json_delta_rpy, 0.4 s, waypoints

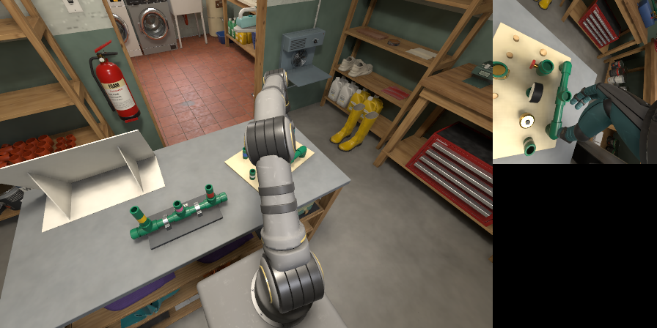R 466 -242 991, -4 43 -90, -38 -84 -39, 46, tips 12 10 104, 20 68 105, 5 69 105. Base. Camera 9 123 1512, 58 -30 -75, -46 -89 0

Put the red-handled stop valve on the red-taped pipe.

{"arm": {"position": {"x": 48.3, "y": -72.8, "z": -15.4}, "rotation": {"roll": -17.0, "pitch": -2.6, "yaw": 11.7}, "thumb": {"thumb_x": -0.2, "thumb_y": 0.1, "thumb_z": 0.0}, "index": {"index_x": 0.0, "index_y": 0.2, "index_z": 0.0}, "middle": {"middle_x": 0.0, "middle_y": 0.3, "middle_z": -0.1}}, "base": {"forward": 0.1, "left": 0.0, "turn_left": 0.0}}
